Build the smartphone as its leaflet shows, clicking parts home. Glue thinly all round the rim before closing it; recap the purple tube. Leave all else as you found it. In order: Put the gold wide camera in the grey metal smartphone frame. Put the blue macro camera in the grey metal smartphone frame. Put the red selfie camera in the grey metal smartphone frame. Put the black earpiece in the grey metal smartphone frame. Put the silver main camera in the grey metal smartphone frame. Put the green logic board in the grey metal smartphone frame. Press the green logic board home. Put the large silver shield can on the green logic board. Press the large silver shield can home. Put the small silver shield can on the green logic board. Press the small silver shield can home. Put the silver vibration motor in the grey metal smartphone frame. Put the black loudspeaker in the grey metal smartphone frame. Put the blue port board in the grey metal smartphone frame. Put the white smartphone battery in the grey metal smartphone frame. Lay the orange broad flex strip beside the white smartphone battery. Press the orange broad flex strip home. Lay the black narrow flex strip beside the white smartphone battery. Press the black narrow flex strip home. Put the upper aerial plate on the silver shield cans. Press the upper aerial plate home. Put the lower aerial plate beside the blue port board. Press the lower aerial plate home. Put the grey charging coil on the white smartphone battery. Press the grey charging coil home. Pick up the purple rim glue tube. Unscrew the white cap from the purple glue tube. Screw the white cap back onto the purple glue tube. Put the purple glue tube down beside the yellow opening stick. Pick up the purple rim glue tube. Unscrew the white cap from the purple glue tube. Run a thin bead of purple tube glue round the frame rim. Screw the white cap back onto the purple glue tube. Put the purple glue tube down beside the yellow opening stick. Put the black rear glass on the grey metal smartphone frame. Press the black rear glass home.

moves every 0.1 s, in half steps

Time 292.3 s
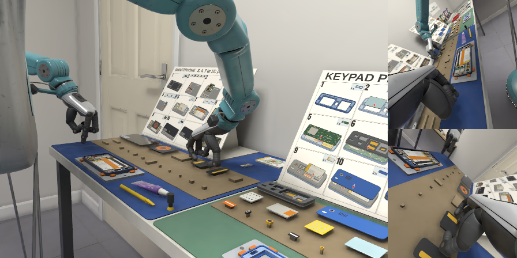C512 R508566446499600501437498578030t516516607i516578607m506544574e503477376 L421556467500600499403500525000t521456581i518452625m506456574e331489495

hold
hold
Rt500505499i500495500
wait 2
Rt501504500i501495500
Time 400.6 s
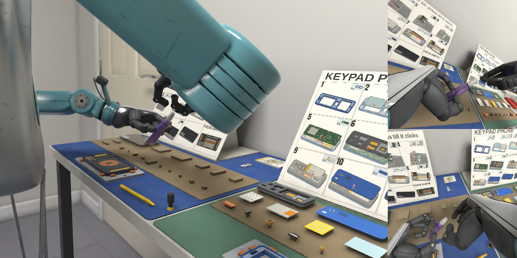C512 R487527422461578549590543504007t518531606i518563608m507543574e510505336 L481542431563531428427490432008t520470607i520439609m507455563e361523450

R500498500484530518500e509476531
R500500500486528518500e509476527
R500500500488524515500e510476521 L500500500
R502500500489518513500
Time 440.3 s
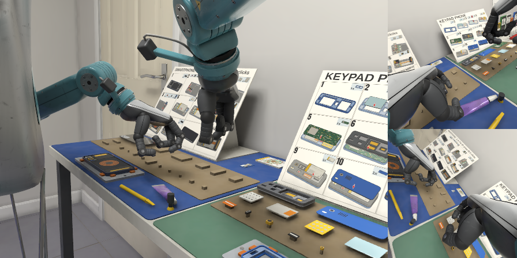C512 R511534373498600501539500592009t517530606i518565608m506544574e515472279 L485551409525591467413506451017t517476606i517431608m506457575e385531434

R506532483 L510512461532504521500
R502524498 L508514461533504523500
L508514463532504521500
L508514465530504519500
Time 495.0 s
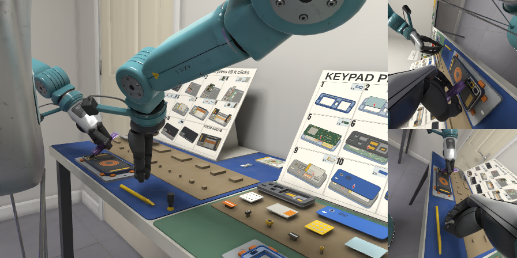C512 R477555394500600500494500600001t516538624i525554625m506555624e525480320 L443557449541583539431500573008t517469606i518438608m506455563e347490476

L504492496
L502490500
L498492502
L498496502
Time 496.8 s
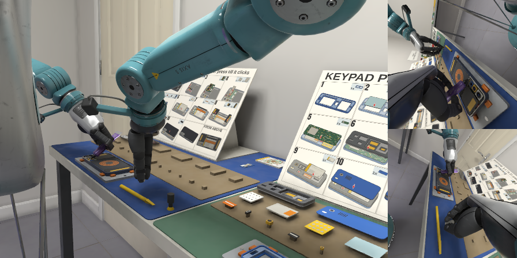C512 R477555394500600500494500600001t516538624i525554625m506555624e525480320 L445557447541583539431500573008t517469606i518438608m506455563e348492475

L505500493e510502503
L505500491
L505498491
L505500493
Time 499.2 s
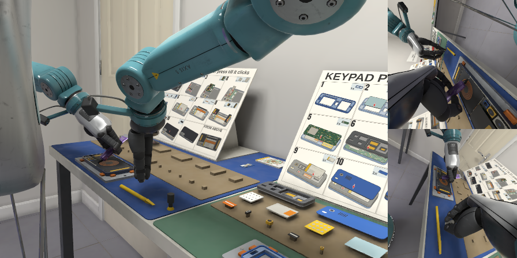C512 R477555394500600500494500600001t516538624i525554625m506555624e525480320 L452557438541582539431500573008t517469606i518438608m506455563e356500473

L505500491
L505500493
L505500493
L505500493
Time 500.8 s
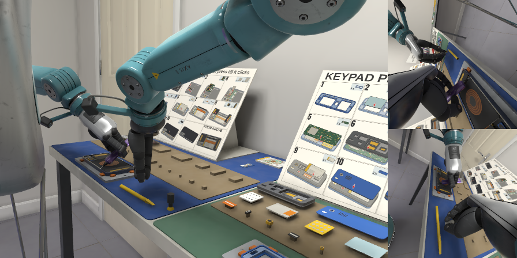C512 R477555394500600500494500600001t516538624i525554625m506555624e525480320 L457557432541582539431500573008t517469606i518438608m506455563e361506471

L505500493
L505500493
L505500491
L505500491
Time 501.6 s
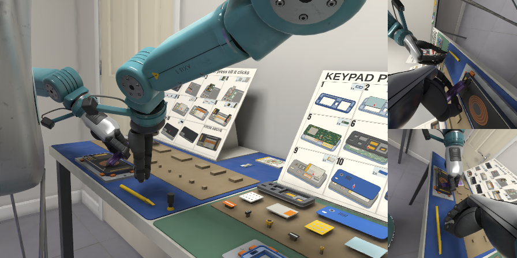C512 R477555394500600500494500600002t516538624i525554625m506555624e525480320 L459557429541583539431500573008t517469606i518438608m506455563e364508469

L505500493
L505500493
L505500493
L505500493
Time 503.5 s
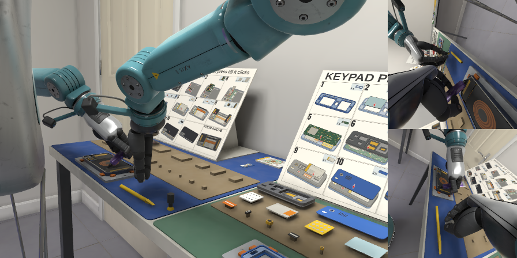C512 R477555394500600500494500600002t517538624i525554625m506555624e525480320 L461556428541583539431500573008t517469606i518438608m506455563e367510468

L506506495
L508502495
L510500497
L510500499
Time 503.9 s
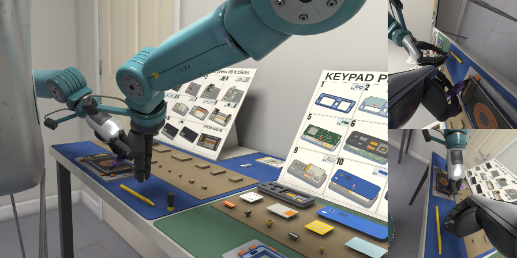C512 R477555394500600500494500600002t517538624i525554625m506555624e525480320 L462557427541583539431500573008t517469606i518438608m506455563e368511468

L508500501
L508500503
L509500505
L507500505
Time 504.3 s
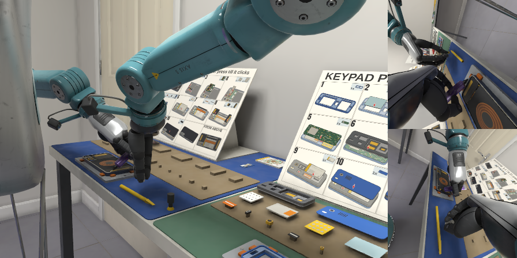C512 R477555394500600500494500600002t517538624i525554625m506555624e525480320 L464557427541582539431500573008t517469606i518438608m506455563e370511468

L507500505
L507498505
Rt499505499 L509498505
L507500505
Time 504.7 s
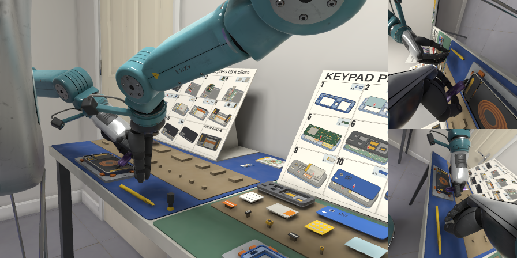C512 R477555394500600500494500600001t517538624i525554625m506555624e525480320 L466557428541583539431500573008t517469606i518438608m506455563e371511468

L507500505
L507500507
L509500507
L507500505
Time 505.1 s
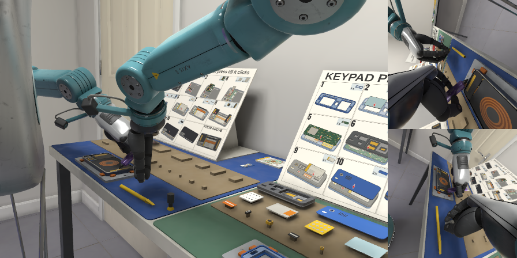C512 R477555394500600500494500600001t516538624i525554625m506555624e525480320 L467557430541583539431500573008t517469606i518438608m506455563e372510469

L507500505
L507500505
L507500505
L507500505
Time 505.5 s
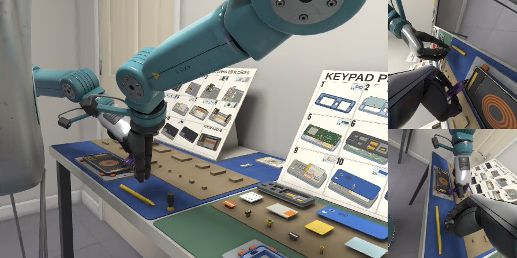C512 R477555394500600500494500600001t516538624i525554625m506555624e525480320 L468557431541583539431500573008t517469606i518438608m506455563e373510469

L507500505
L507500505
L507500505
L509500505
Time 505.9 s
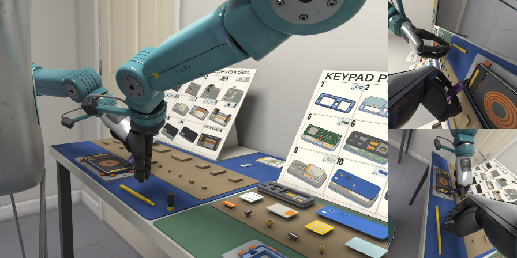C512 R477555394500600500494500600001t516538624i525554625m506555624e525480320 L470557432541582539431500573008t517469606i518438608m506455563e374510469

L509500505
L507500505
L507500505
L507500505
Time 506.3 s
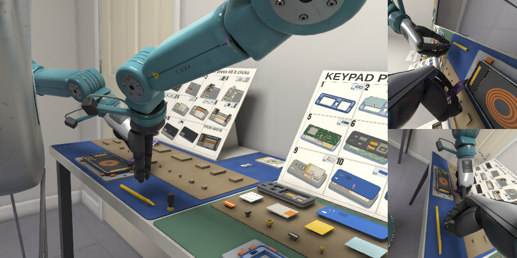C512 R477555394500600500494500600001t516538624i525554625m506555624e525480320 L471557433541583539431500573008t517469606i518438608m506455563e375509470

L507500505
L507500505
L507500507
L507500507
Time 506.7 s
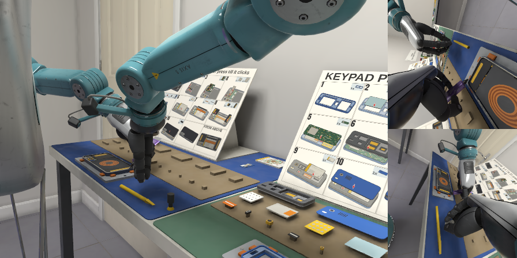C512 R477555394500600500494500600001t516538624i525554625m506555624e525480320 L473557434541583539431500573008t517469606i518438608m506455563e376509470

L507500505
L509500505
L509500505
L507500505
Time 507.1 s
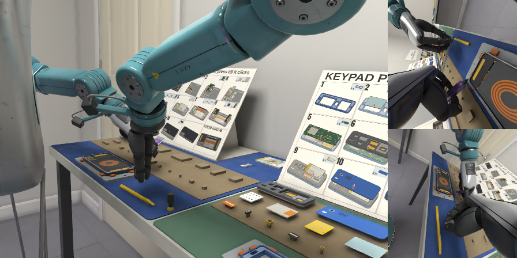C512 R477555394500600500494500600001t516538624i525554625m506555624e525480320 L475557436541583539431500573008t517469606i518438608m506455563e377509470

L505500506
L505500508
L505500508
L503500508
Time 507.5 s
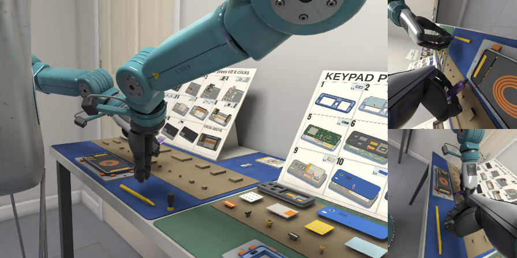C512 R477555394500600500494500600001t516538624i525554625m506555624e525480320 L476557437541583539431500573008t517469606i518438608m506455563e378508471

L499500510
L497500510
L497498508
L497498506
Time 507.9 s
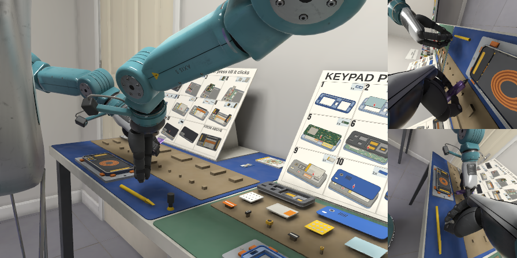C512 R477555394500600500494500600001t516538624i525554625m506555624e525480320 L475557439541583539431500573008t517469606i518438608m506455563e377507472

L495500507
L495500507
L495500507
L495500507t500496498i502508496
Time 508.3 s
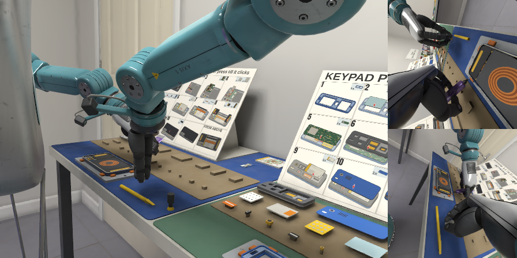C512 R477555394500600500494500600001t516538624i525554625m506555624e525480320 L474557440541582539431500573008t517469606i518438608m506455563e376506472

L495500509
L495500507
L495500507
L493500507
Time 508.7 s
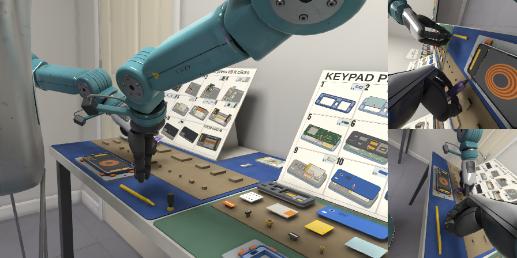C512 R477555394500600500494500600001t516538624i525554625m506555624e525480320 L473557442541583539431500573008t517469606i519438608m506455563e374505473

L493500509
L495500507
L495500507
L495500507
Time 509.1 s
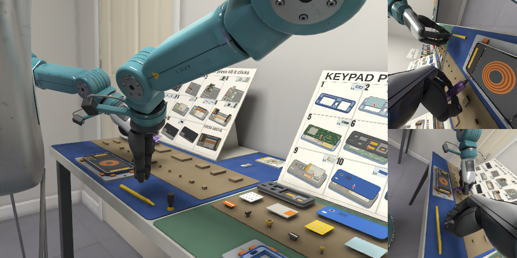C512 R477555394500600500494500600001t516538624i525554625m506555624e525480320 L472557443541582539431500573008t517469606i519438608m506455563e373504474

L495500507
L495500507
L495500507
L495500507
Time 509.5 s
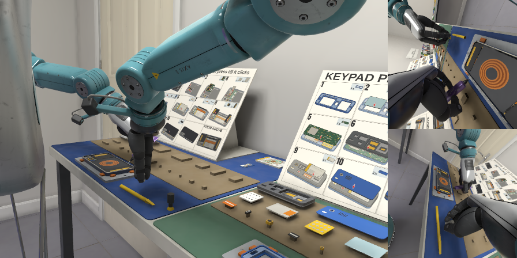C512 R477555394500600500494500600001t516538624i525554625m506555624e525480320 L471557445541583539431500573008t517469606i519438608m506455563e371503474

L495496507
L497492506
L500490502
L502492498
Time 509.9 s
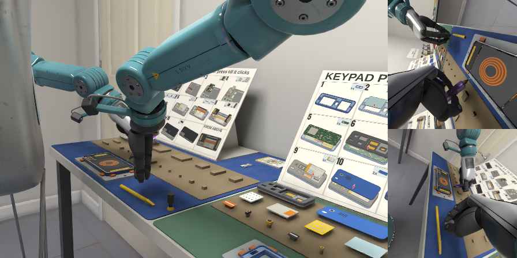C512 R477555394500600500494500600001t516538624i525554625m506555624e525480320 L470556446541582539431500573008t517469606i519438608m506455563e371502475

hold
hold
hold
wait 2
L488500515
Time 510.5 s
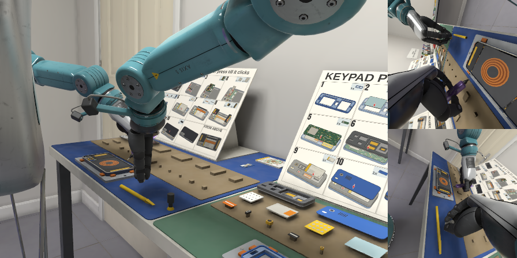C512 R477555394500600500494500600001t516538624i525554625m506555624e525480320 L470555445541583539431500573008t517469606i519438608m506455563e371502475

L473498533
L463498546
L461500548
L465500546
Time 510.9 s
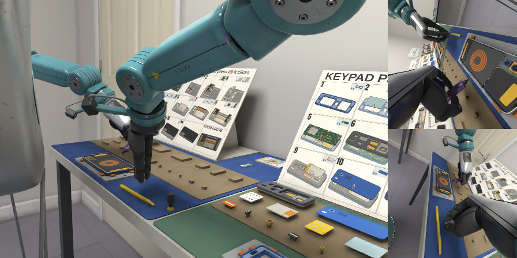C512 R477555394500600500494500600001t516538624i525554625m506555624e525480320 L462555455541583539431500573008t517469606i519438608m506455563e363496478

L474500537502500502500
L484500522
L495500507
hold
hold
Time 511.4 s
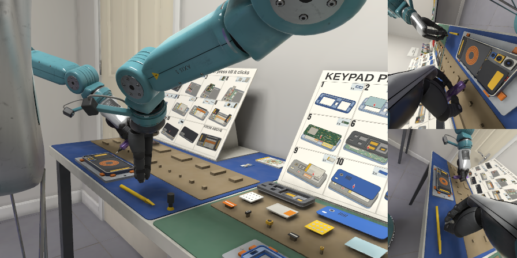C512 R477555394500600500494500600001t516538624i525554625m506555624e525480320 L459555458541582539431499573008t517469606i519438608m506455563e360492479

hold
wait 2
L502504498
L504510496498500498500
L502510498
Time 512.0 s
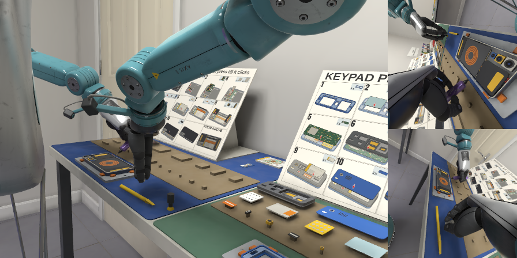C512 R477555394500600500494500600001t516538624i525554625m506555624e525480320 L460556458541583539431500573008t517469606i519438608m506455563e360493479

L498508502
L497504506
L495502509
L495500509
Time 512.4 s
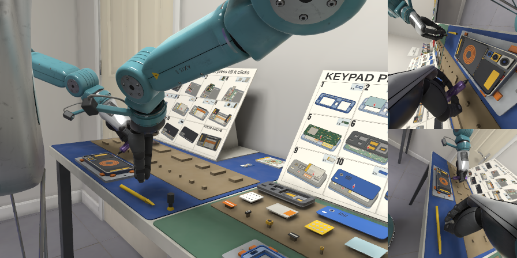C512 R477555394500600500494500600001t516538624i525554625m506555624e525480320 L459557459541583538431500573008t517469606i519438608m506455563e360492479

L493500507
L495500507
L495500507
L495500509
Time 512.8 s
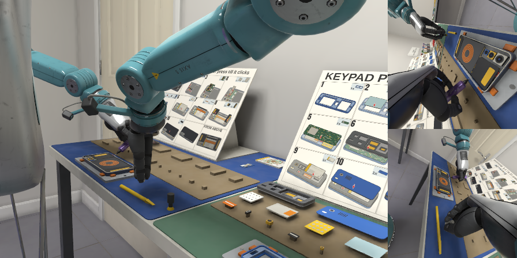C512 R477555394500600500494500600001t516538624i525554625m506555624e525480320 L458557461541583539431500573008t517469606i519438608m506455563e358491479

L495500507
L495500507
L495500507
L493500509
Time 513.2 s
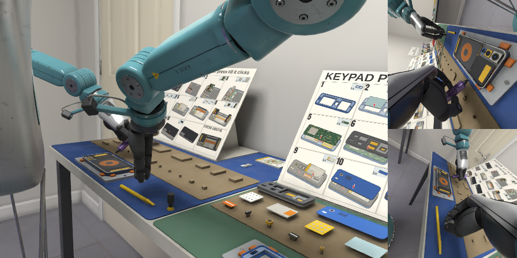C512 R477555394500600500494500600001t516538624i525554625m506555624e525480320 L457557462541582539431500573008t517469606i519438608m506455563e357490480

L493500507
L495500507
L495500507
Rt500506498 L495500507
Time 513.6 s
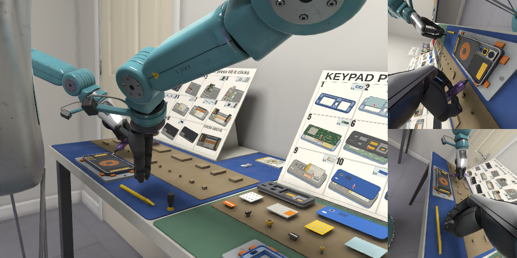C512 R477555394500600500494500600001t516538624i525554625m506555624e525480320 L455557463541583539431500573008t517469606i519438608m506455563e356489480

L495500507
L495500507
L495500509
L495496507
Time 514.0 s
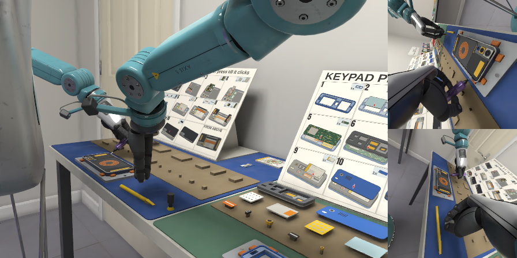C512 R477555394500600500494500600001t516539624i525555625m506555625e525480320 L454557465541582539431500573008t517469606i519438608m506455563e355487480

L496492504
L500490500
L502492498
hold
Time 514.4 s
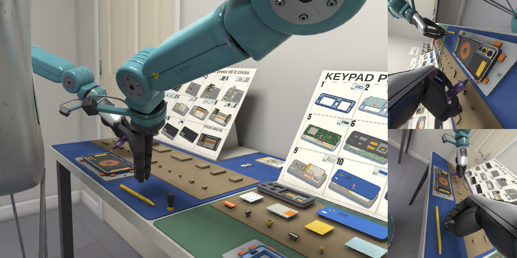C512 R477555394500600500494500600001t516539624i525555625m506555625e525480320 L454555465541583538431500573008t517469606i519438608m506455563e355486480

Lt501496498
hold
hold
hold
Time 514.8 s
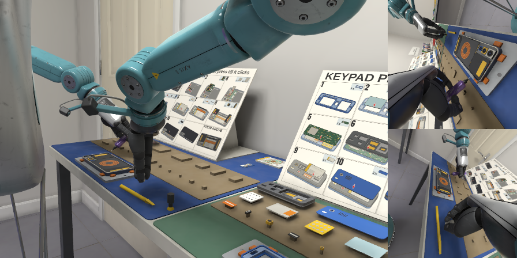C512 R477555394500600500494500600001t516539624i525555625m506555625e525480320 L454555465541583539431500573008t518469606i519438608m506455563e355486480

L502502498
L504506496
L502510498
L498508502
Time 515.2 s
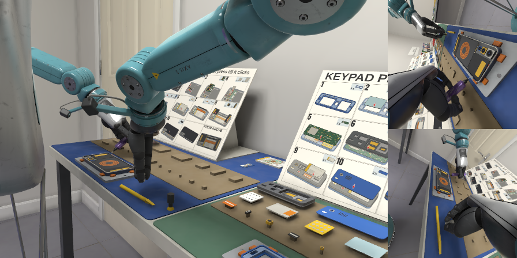C512 R477555394500600500494500600001t516539624i525555625m506555625e525480320 L454557465541583539431500573008t518469606i519438608m506455563e355487480

L495504507
L495502509
L495502507
L495500507
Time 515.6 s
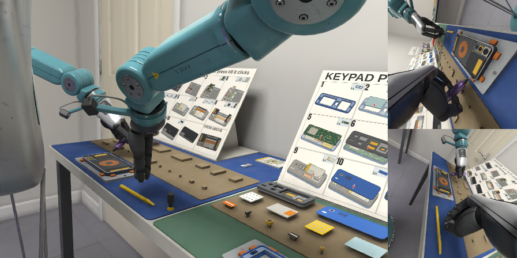C512 R477555394500600500494500600001t516539624i525555625m506555625e525480320 L453557466541583538431500573008t518469606i519438608m506455563e355487480

L493500507
L493500507
L495496507
L496492504
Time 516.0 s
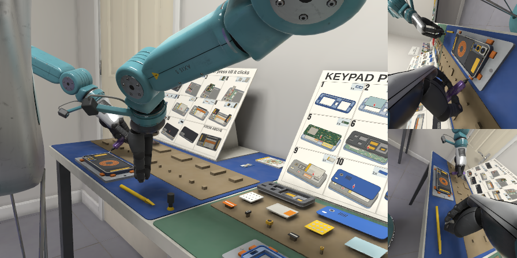C512 R477555394500600500494500600001t516539624i525555625m506555625e525480320 L452556467541583539431500573008t518469607i519438608m506455563e354485481

L500490500
L502492498
L502494498
hold
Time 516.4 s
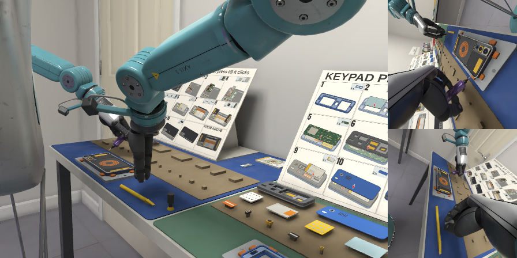C512 R477555394500600500494500600001t516539624i525555625m506555625e525480320 L452555467541583539431500573008t518469606i519438608m506455563e354484481

hold
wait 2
L509492491
L520486478
L534488458
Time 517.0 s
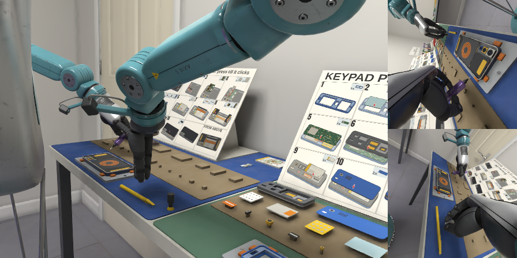C512 R477555394500600500494500600001t516539624i525555625m506555625e525480320 L454554465541583539431500573008t518469607i519438608m506455563e355486481

L543496445
L548500441
L548500441e553546486
L548500441e557544484
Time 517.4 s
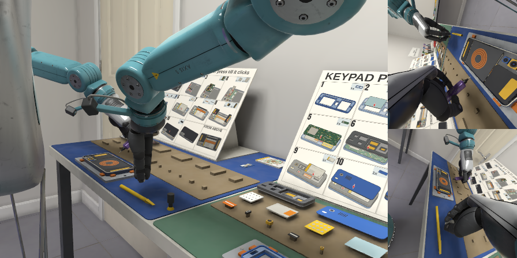C512 R477555394500600500494500600001t516539624i525555625m506555625e525480320 L464553454541583538431500573008t518469607i519438608m506455563e364495479

L547500445e554540482
L537500454500498500500e545534483
L527500467
L512500483
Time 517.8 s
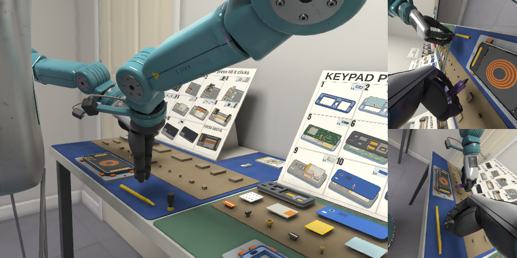C512 R477555394500600500494500600001t516539624i525555625m506555625e525480320 L472553444541583539431500572008t518469607i519438608m506455563e373502476

R500500500
hold
L500500500
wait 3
R500478500 L500478498
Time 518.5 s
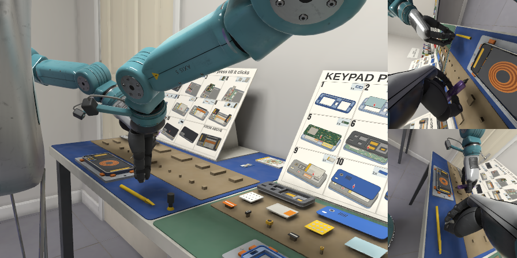C512 R477555394500600500494500600001t516539624i525555625m506555625e525480320 L472553443541583539431500572008t518469607i519438608m506455563e374502475

R502458502502498500500 L502458498
R509450505508492501500 L506458495490494501500
R515452510515484505500 L508476495478486502500
R522456514521478508500e503468455 L508486495470480503500
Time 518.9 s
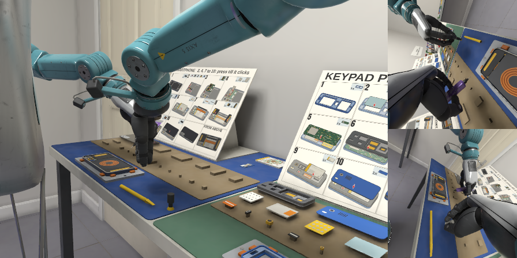C512 R478546395499600505488495599001t516539624i525555625m506555625e526473316 L473546442539585535428505569008t518470607i519438608m506455563e375501477

R526462517523476510500e501474454 L506492497468478503500
R528464517525474509500 L506494495468476501500
R530462519527474509500t499507497i499496499m499496498 L506496495468476501500
R530462519527474509500t499508497m499495498 L508496497468478501500
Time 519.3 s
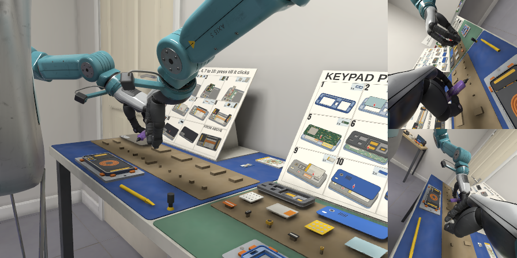C512 R483537400489597522471476593001t516539624i525555626m506555625e527466309 L474545441533592520417518553008t518470607i519438608m506455563e374502475

R530464519525476511500i498496499 L508496497468478501500
R530464521525476511500i498496499 L506496495468478501500
R530462521525474509500 L506496495468478503500
R528464519525474509500t500507498 L508496497468476503500
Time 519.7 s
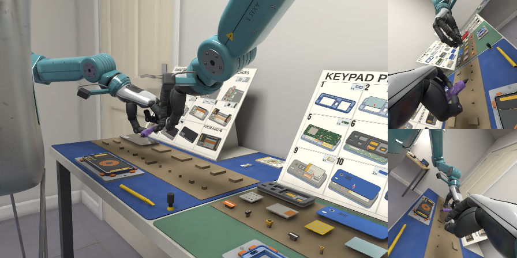C512 R489529404477590536458457580000t516539623i524555626m505554625e528453315 L475544439529596503410527534008t518470607i519438608m506455563e372505473

R528464519525474509500t500508497i499495498 L508498497468476501500
R526466519527474509500 L506498495468478501500
R520470522525474507500t500507497 L506498495468478501500
R507478529520472500500t500508498 L506498495468478501500
